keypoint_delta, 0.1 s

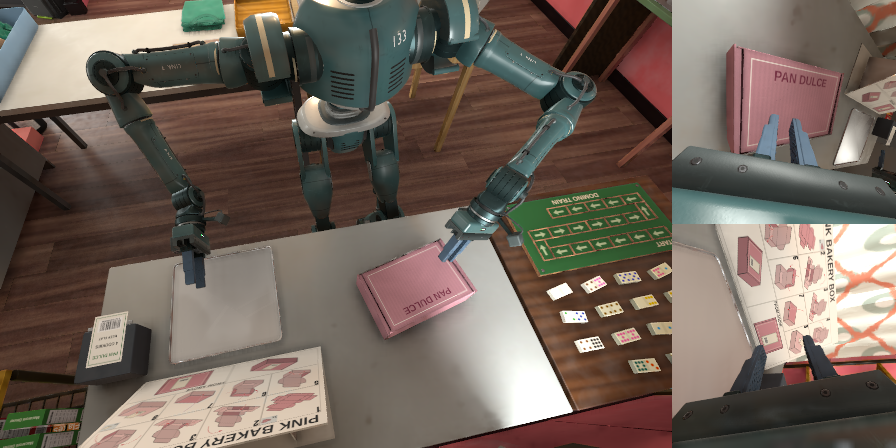R -331 687 242, 22 19 -96, 5 -98 -18, 50. L 259 691 304, -39 83 -39, -83 -50 -24, 16. Base. Camera 831, -1 87 49, 100 1 0

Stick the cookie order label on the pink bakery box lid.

R432495497498502501498503500 L500500500 B500500500
